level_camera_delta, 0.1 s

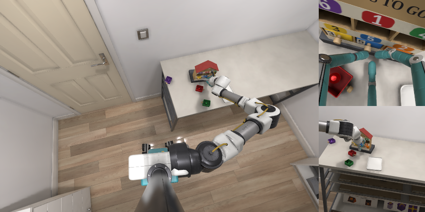R 420 1086 670, -7 82 57, 99 14 -8, 13, tips 0 -13 200, 11 7 199, -11 7 199. Base. Camera 1153, -1 93 36, 100 1 0

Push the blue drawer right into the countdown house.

R500497490498488497502t500499499i501501500m498500500 B500500500
